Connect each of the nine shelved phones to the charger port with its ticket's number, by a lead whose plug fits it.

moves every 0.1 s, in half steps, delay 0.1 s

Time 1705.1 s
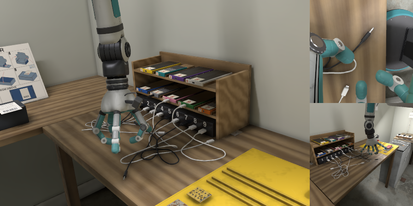C520 R471595437500597477406508533044t500470632i613463629m518524632r482524633l387464629e455433445

R498500487500510500500
hold
R498498499
hold
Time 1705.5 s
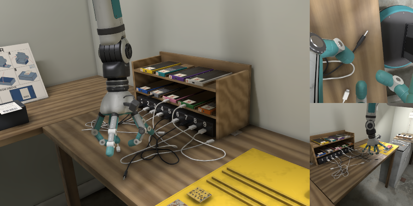C520 R470595435498597477408508539044t500470632i613463629m518524632r482524633l387464629e456434443

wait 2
Ri496501503r504494503
Ri484505512l512504510
Ri482506513r503496503l514504511
Ri479507513r500500504l521506515
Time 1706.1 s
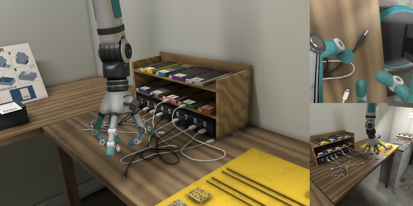C520 R470595435498597477408508539041t500470632i608465633m518524632r485521635l389464631e456434443

Ri478507511r498503505l522507513
Ri477508509r498503505l523507511
Ri477508507r497504505l523508509
Ri476508505r497504505l524508507
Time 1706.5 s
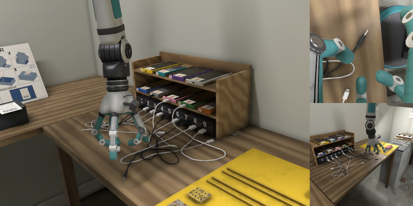C520 R470595435498597477408508539042t500470632i582473648m518524632r484522640l414472648e456434443

Ri476508503r497505505l524508505
Ri476508501l518506502
Ri476508499l513504500
Ri477507497l509503499
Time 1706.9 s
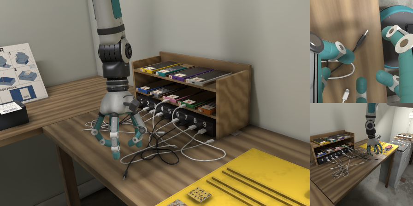C520 R470595435498597477408508539046t500471633i554483653m518524632r480528646l442481655e456434443

Ri477507495l509503499
Ri478507493l508503498
Ri479507491l508502498
Ri480507490l507502497
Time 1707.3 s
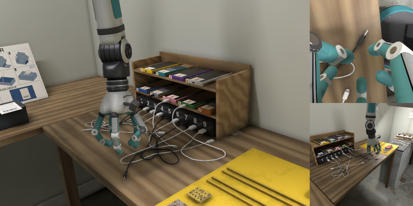C520 R470595435498597477408508539047t500470632i526491648m518524632r480528647l453485653e456434443

Ri481506488l507502497
Ri482506487l507502497
Ri483505485l507502496
Ri485505484l505502497
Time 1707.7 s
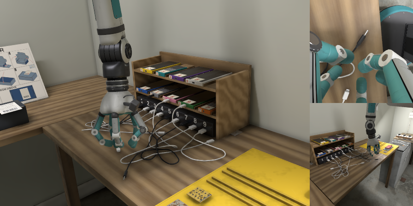C520 R470595435498597477408508539047t500470632i500500633m518524632r480528647l463488649e456434443

Ri486505483
Ri488504482
Ri490503483
Ri494502486
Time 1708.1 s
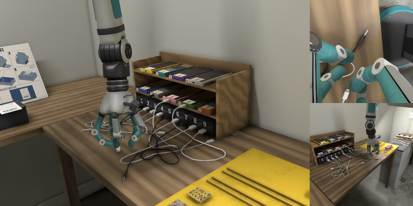C520 R470595435498597477408508539047t500470632i483506612m518524632r480528647l467489647e456434443

Ri497501489
Ri499500491
Ri500500492
Ri501500494
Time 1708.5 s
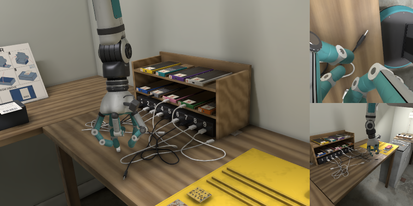C520 R470595435498597477408508539047t500470632i479507598m518524632r480528647l467489647e456434443

Ri501500496
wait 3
Rr506492500l510503500
Rr506492501l510503501
Rr512483490l520507491
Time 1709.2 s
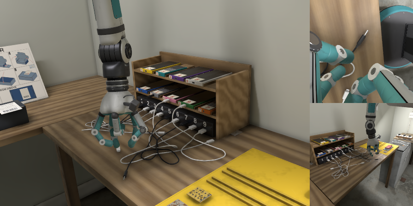C520 R470595435498597477408508539044t500470632i480507593m518524632r482525647l471491647e456434443

Rr512483490l520507490
Rr512483488l520506489
Rr511485487l518505487
Rr510485485l517506486
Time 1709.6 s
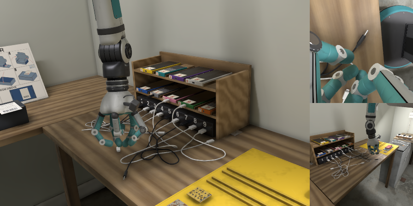C520 R470595435498597477408508539031t500470632i480507593m518524632r494509638l490496639e456434443

Rr508485485l515508485
Rr505485484l514509484
Rr504484484l512510484
Rr502484483l511511484
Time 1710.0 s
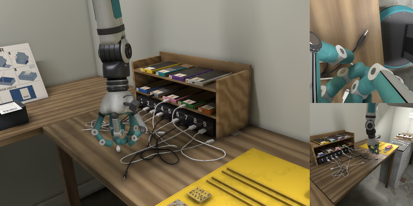C520 R470595435498597477408508539029t500470632i480507593m518524632r508503627l505493628e456434443

Rr501484483l510512483
R499506497501500498500r500484483l510513483
R497536498503502495500r499484483l509513483
R494562499502502492500r499484483l509514483
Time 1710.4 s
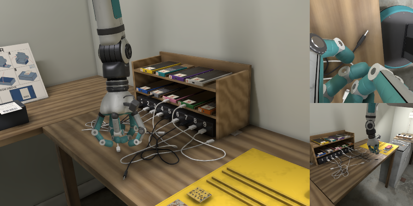C520 R470596435499597477408508539032t500470632i480507593m518524632r512502622l509492622e456434443

R495544502r498484483l508514483
R497514501r498484483l508514483
hold
Rr497484483l507514483
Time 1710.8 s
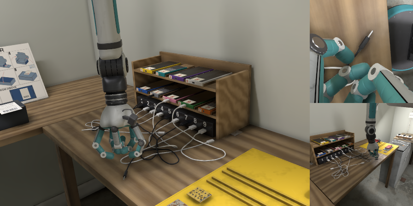C520 R470605435502597478409511540033t500470632i480507593m518524632r513501619l510492619e458442444

hold
Rl507514483
Rr497484483
hold
Rl507514483
Rr498487487l505512488
hold
Rl505512488
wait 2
Rm495494502
hold
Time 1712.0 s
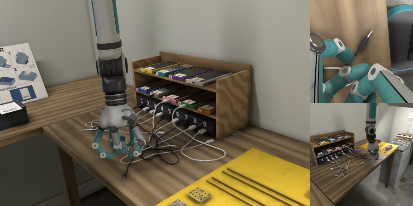C520 R470605435502598478409511540033t500470632i480507592m518524633r514501617l511491617e458442444

Rm495494502
Rm492489491
Rm492489491
Rm493490490
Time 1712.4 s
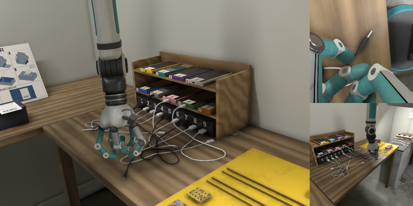C520 R470605435502598478409511540025t500470632i480507592m511515631r514501617l511491617e458442444

Rm493490490l505512488
Rm493490490l505512488
Rm492491490
Rm492491490r497488488l505512488
